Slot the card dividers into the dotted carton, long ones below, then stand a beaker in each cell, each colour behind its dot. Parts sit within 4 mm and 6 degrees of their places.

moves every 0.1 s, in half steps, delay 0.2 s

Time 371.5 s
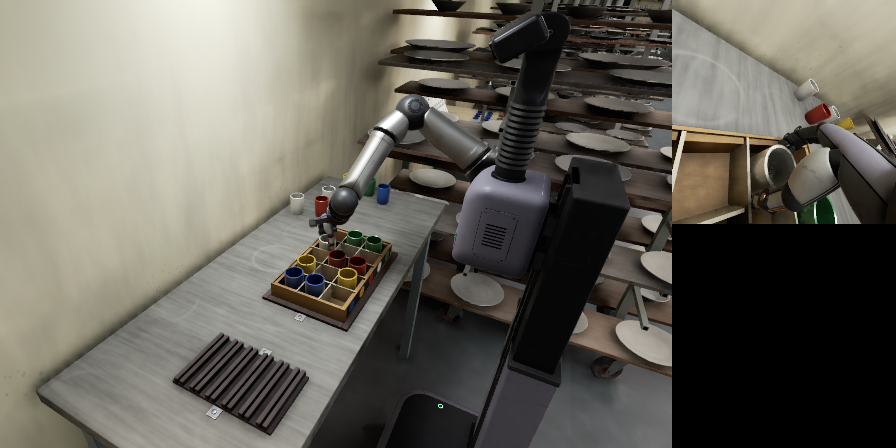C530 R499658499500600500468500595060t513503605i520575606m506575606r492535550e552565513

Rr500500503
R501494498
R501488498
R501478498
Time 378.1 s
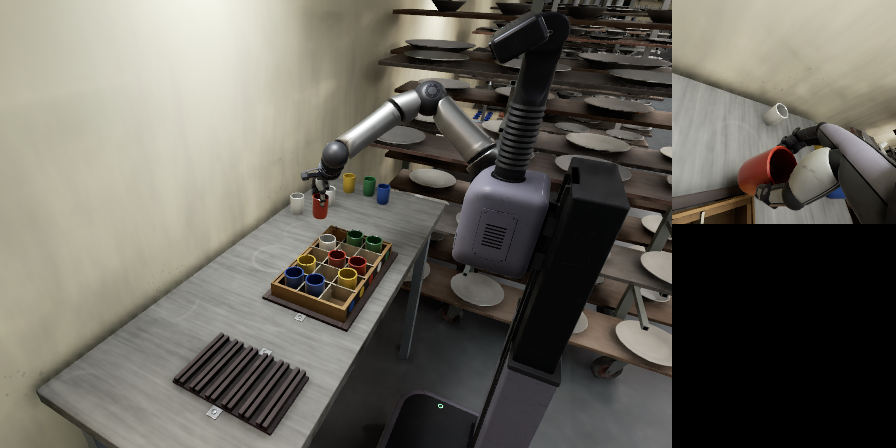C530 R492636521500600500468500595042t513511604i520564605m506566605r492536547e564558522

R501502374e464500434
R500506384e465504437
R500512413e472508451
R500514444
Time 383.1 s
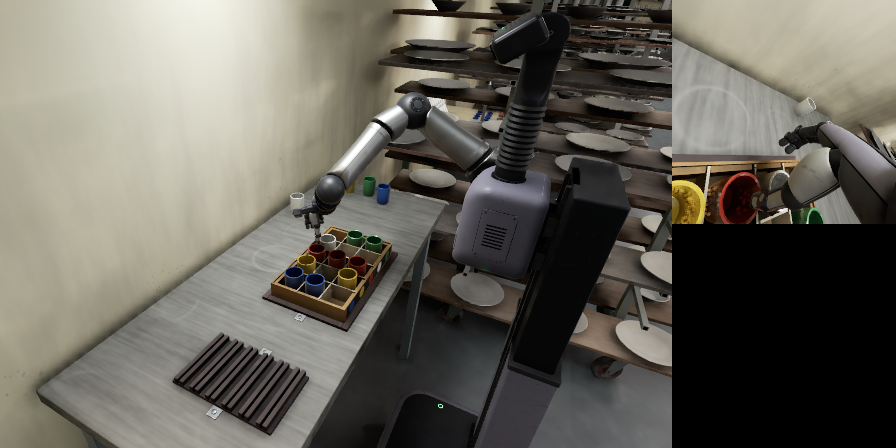C530 R488646499501600501464500593062t513502605i520577605m506577605r492534555e553563511

R470498629499488502500
R470498627499488502500
R472498627499486502500e519532553
R472498629502486501500e514540549
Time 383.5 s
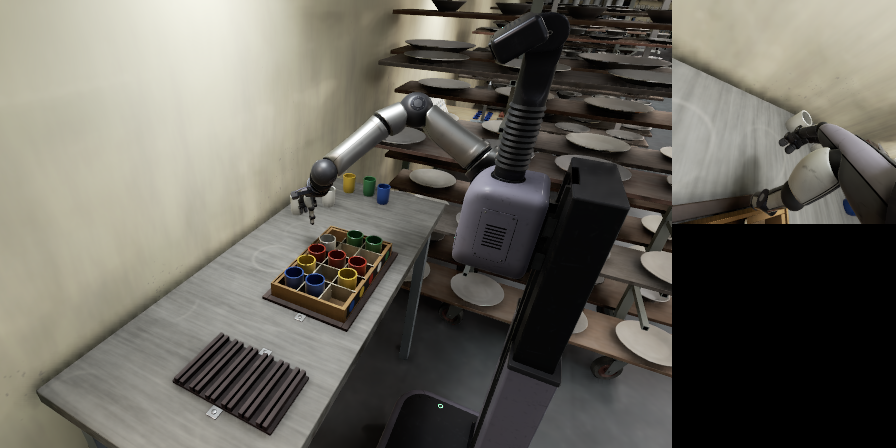C530 R483646519501600500458500591062t513502605i520577605m506577605r492534555e556565518

R470498629502486501500
R470498629501488502500
R471500623501488502500
R472504619501490502500
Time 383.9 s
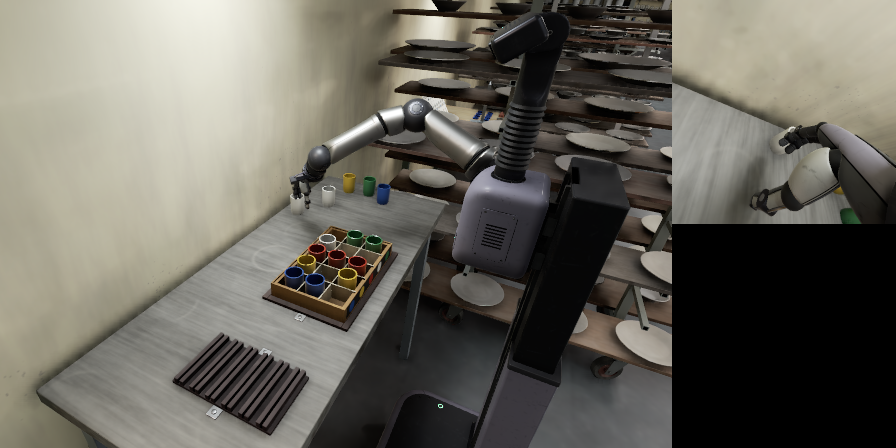C530 R477646543501600500451500587062t513502605i520577605m506577605r492534555e558572527

R476510597502492501500
R484518566
R493516535
R497510512499498502500
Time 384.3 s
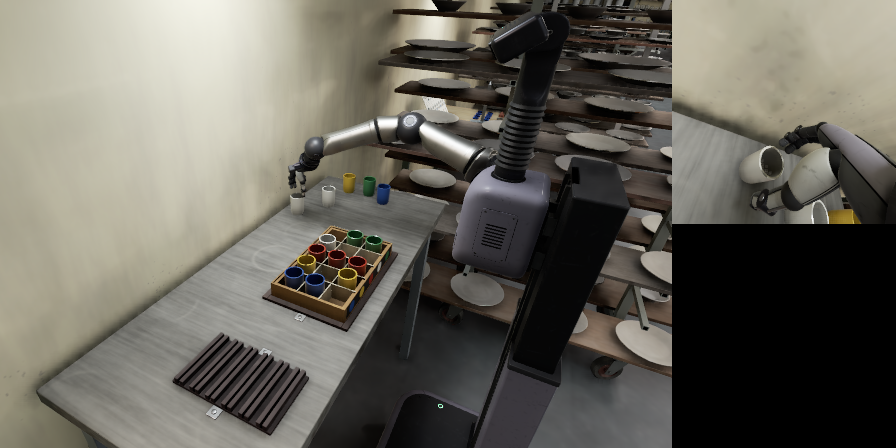C530 R472647564500600500445500584062t513502605i520577605m506577605r492534555e557583530

hold
R501498498
hold
hold
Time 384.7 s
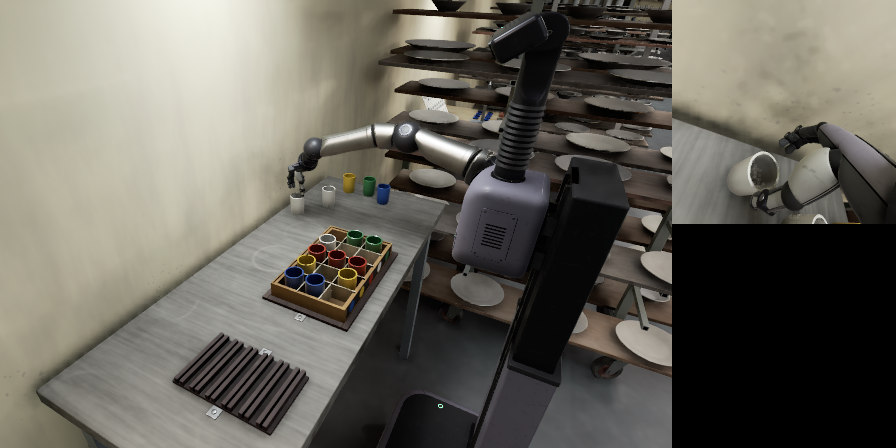C530 R470650569499600500444500583062t513502605i520577605m506577605r492534555e555588530

hold
R501496496
R502496494
hold
R501496496
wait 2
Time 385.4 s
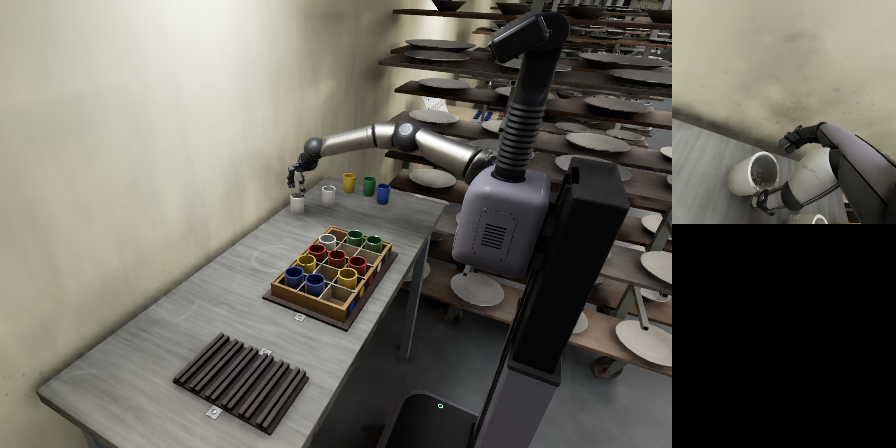C530 R471650569499600500444500583062t513502605i520577605m506577605r492534555e555587530

R501512496t500504500i500495500m500495500
R501528498
R500540500t500504500i500495500m500495500
R500540500t500504500i500495500m500495500
R501530498t500504500i500495500m500495500
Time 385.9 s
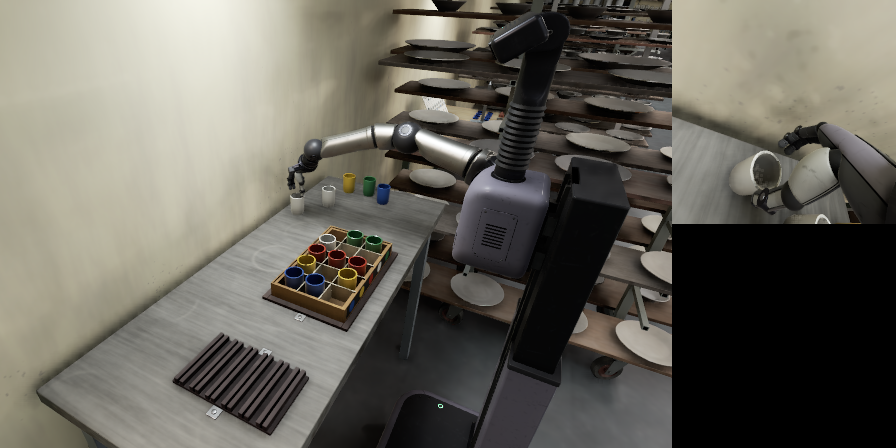C530 R470653569500600500444500583055t513505605i520573605m506573605r492534555e554590530

R503520497t500504500i500495500m500495500
Rt500504500i500495500m500495500
R501502498t500504500i500495500m500498500
R501500498t499499500i500495500m499500500
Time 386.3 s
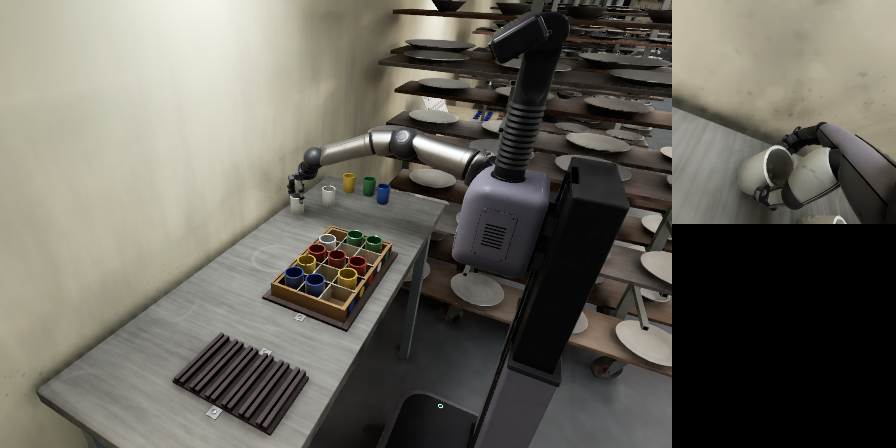C530 R470658569499600500444500583046t513509605i520568605m506568606r492534555e554592529

Rt500503500i500499500m500498500
Rt500508499i499498500m500496499r500500498
Rt501514498i499496499m500494498
Rr500500497
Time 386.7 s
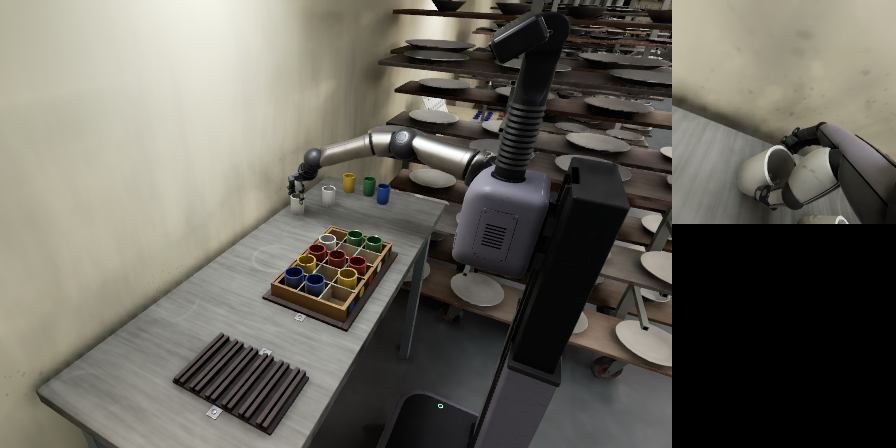C530 R470659569499600500444500583044t513508605i520564605m505567606r492534555e554593529

Ri499494499m500493498
Rr500500498
R501496498r500500498
R501488498m500493499r500500498
R501476496
R501458496r500500498e509480506
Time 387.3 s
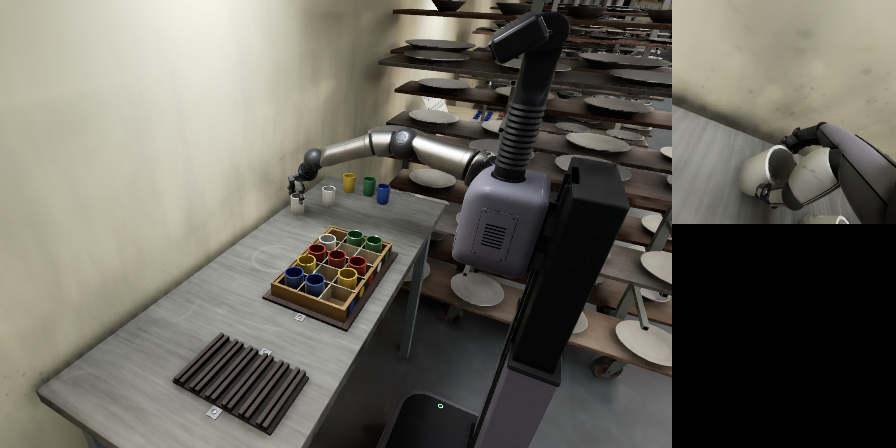C530 R470659569499600500444500583041t513511604i520564605m505566605r492534551e554593529

R503442497e510472509
R503424497e513462506
R504410493500502500500r500501498e512454503
R514414473500504500500e521440506
